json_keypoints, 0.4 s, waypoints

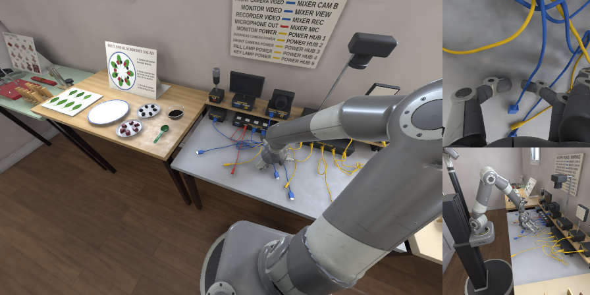R 495 51 8, 17 -8 -98, 62 -76 17, 16, tips 0 -21 158, 30 122 160, 0 19 160, -30 117 164. Base. Head 16 52. Camera 12 177 701, 59 17 -79, 28 -96 0
{"arm": {"points": [475.1, 60.8, 125.8, 483.6, 64.4, 4.8, 506.2, 36.9, 10.9], "thumb": [0.0, -20.6, 157.9], "index": [30.3, 121.8, 159.6], "middle": [0.0, 18.9, 159.8], "ring": [-30.3, 117.2, 163.5]}, "base": [0.0, 0.0, 0.000], "head": [0.281, 0.906]}

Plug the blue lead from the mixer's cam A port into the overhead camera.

{"arm": {"points": [474.7, 60.8, 141.3, 483.8, 63.8, 20.5, 505.3, 37.5, 26.3], "thumb": [0.0, -20.0, 157.8], "index": [30.3, 125.1, 156.3], "middle": [0.0, 18.2, 160.5], "ring": [-30.3, 124.5, 156.7]}, "head": [0.282, 0.906]}
